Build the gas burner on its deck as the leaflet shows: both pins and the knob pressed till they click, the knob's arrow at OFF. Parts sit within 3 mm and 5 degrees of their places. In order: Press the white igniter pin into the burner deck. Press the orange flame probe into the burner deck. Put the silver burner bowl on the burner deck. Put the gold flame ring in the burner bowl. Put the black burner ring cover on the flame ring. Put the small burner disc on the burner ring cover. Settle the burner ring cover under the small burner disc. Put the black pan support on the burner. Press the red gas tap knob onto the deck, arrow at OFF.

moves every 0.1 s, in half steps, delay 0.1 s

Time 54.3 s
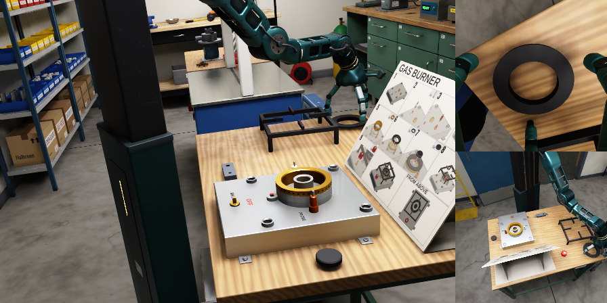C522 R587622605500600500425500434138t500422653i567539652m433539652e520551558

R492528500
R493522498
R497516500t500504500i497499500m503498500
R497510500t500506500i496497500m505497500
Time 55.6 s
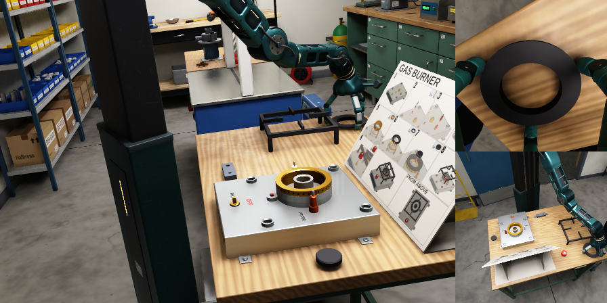C522 R585628605500600500425500434121t500431653i559534653m440535652e519551558

Rt500513501i480488500m520489501
Rt500514501
hold
Rm519489501
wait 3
R499476499
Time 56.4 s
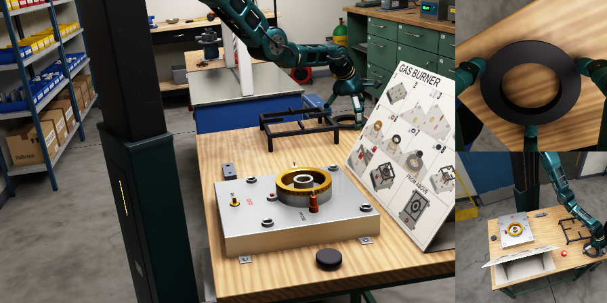C522 R585628605500600500425500434117t500433653i558533653m442534653e519551558

R500450492
R507426472501500501500
R508416444503500503500
R508422420504500504500
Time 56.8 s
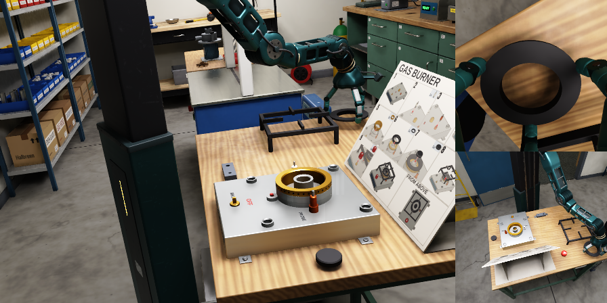C522 R585620602499600500425500434117t500433653i558533653m442534653e517554555

R501436404504500504500
R493450395501502504500
R482460394500504503500
R468470397499508501500
